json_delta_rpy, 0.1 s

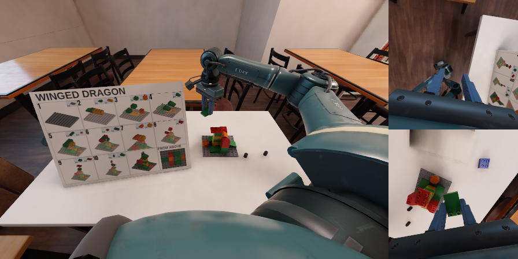R 497 -337 156, 1 0 -100, 99 14 1, 30. L 307 338 246, 0 0 -100, 82 -58 0, 40. Base. Head -30 44. Camera 101 -41 503, 63 -36 -69, -50 -87 0

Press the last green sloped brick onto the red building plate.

{"right": {"position": {"x": -23.3, "y": 1.2, "z": -1.5}, "rotation": {"roll": 0.0, "pitch": 0.0, "yaw": -9.6}, "grip": 0.01}}
